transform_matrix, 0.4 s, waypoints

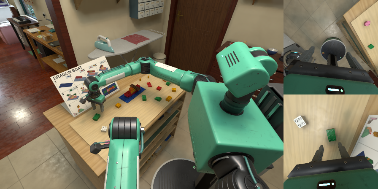R 689 -243 75, -1 0 -100, 97 -25 -1, 50. L 412 177 252, 0 0 -100, 10 -99 0, 110. Base. Camera 354 414 792, 6 -76 -65, -99 -10 3
right matrix: 0.249 0.968 -0.009 0.689 0.968 -0.249 -0.001 -0.243 -0.003 -0.008 -1.000 0.075; gripper: 0.050
left matrix: 0.995 0.101 -0.002 0.412 0.101 -0.995 0.001 0.177 -0.002 -0.001 -1.000 0.252; gripper: 0.110
base: 0.000 0.000 0.000

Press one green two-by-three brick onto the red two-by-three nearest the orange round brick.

right matrix: 0.224 0.975 -0.002 0.701 0.975 -0.224 0.001 -0.227 0.000 -0.002 -1.000 0.052
left matrix: 0.996 0.094 -0.005 0.412 0.094 -0.996 -0.003 0.177 -0.005 0.002 -1.000 0.252
base: 0.000 0.000 0.001
